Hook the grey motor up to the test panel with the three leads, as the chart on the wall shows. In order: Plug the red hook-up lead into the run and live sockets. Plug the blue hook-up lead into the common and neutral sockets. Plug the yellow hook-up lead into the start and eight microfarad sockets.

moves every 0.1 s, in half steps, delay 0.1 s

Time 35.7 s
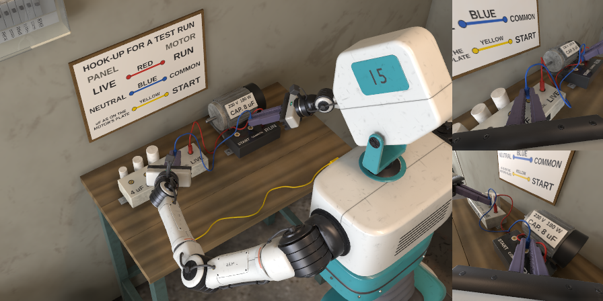C548 R513869613415549518520500598011e637810580 L454870579505538592600501495011e481835449

hold
hold
R500510500 L502512499
R498496501
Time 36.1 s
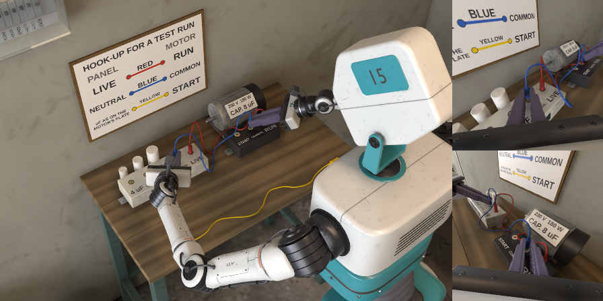C548 R513870613415550518520500598011e637810580 L454871579505538592600501495011e481835449

hold
hold
R499498503501500502500
hold
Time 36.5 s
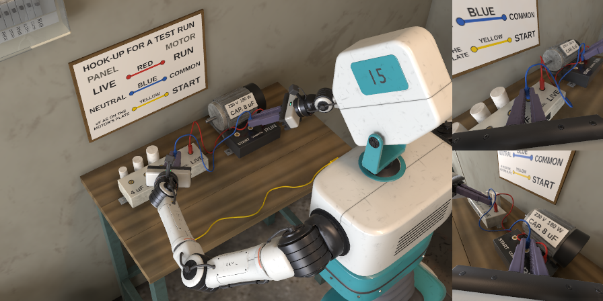C548 R513869613415550517520500598011e637809580 L454871579505539592600501494011e481835449

hold
R500502500
R500504500
R500506500
R500508500
R500510500
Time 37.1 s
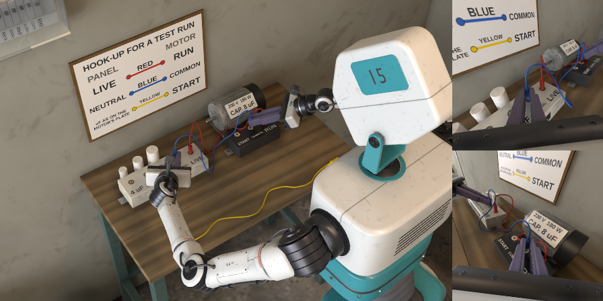C548 R513869613415549518520500598011e638810580 L454871579505539592600501495011e481835449

hold
R500512500
hold
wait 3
R499512498
